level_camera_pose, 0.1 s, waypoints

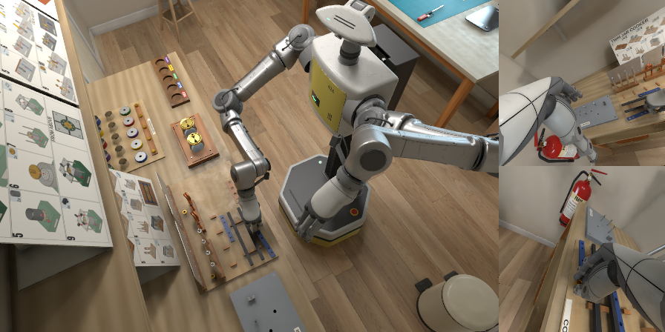R -72 1183 461, 0 100 0, 16 0 -99, 7, tips 16 38 134, 26 61 136, 6 61 135, -11 43 66. L 110 776 312, 0 100 1, 78 0 63, 104, tips 9 10 133, 25 -112 135, 6 -113 136, -11 -113 131. Base. Camera 2061, -7 85 52, 100 8 0
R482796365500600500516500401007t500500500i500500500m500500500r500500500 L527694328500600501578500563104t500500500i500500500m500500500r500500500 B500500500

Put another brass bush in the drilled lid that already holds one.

R482795365500600500517500402000t500509497i499494498m500497499r500500497 Lt500499501m501501499 B499501500
